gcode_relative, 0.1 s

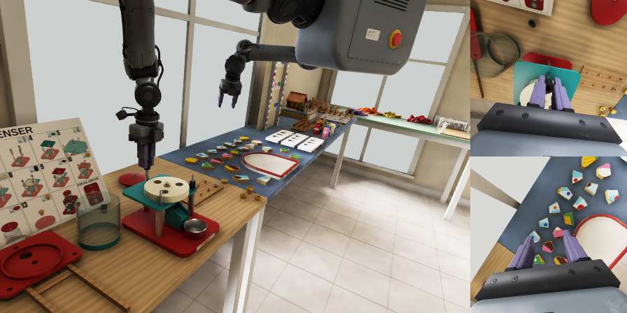R 626 27 280, 36 -10 -93, -25 -97 0, 57. L 224 515 186, 0 0 -100, 51 -86 0, 17. Base. Camera -614 739 550, 79 -51 -35, -50 -86 12

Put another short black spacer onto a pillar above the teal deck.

T2 G91 G1 X0.0 Y0.1 Z-2.2 A0.0 B0.0 C0.0 S7.7
